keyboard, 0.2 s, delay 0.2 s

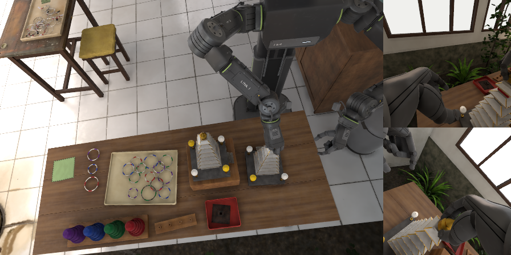R 188 948 340, -1 100 2, 25 2 -97, 18, tips 11 25 104, 21 54 105, 5 56 105, -8 36 47, -18 35 43. L 351 959 332, -64 77 -1, -2 0 100, 28, tips 12 -11 104, 12 -67 105, 5 -36 62, -8 -34 55, -18 -33 50. Base. Camera 2073, -12 90 41, 99 14 0

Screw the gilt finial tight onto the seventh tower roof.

R> e23 x15
